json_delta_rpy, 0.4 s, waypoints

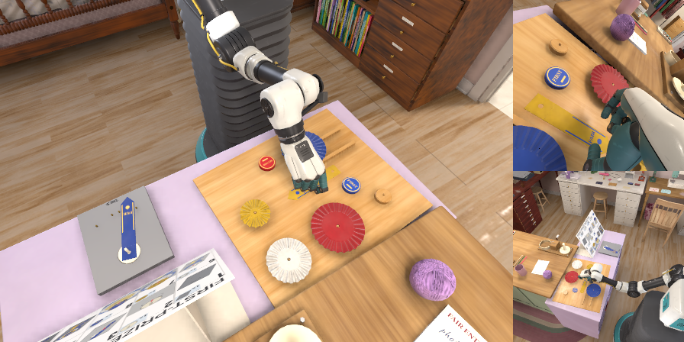R 646 -150 39, 0 0 -100, 100 6 0, 25, tips 16 19 106, 16 75 107, 6 43 74, -10 40 66, -22 39 60. Base. Camera 937 -443 693, -49 26 -84, 49 87 -2

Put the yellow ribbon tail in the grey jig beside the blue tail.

{"arm": {"position": {"x": 1.7, "y": 3.0, "z": -36.3}, "rotation": {"roll": -0.2, "pitch": -0.6, "yaw": 0.6}, "thumb": {"thumb_x": -0.1, "thumb_y": -0.2, "thumb_z": 0.0}, "index": {"index_x": -0.1, "index_y": -0.8, "index_z": 0.0}, "middle": {"middle_x": 0.0, "middle_y": 0.0, "middle_z": 0.1}, "ring": {"ring_x": 0.0, "ring_y": 0.0, "ring_z": 0.1}, "little": {"little_x": 0.5, "little_y": 0.4, "little_z": 0.4}}}
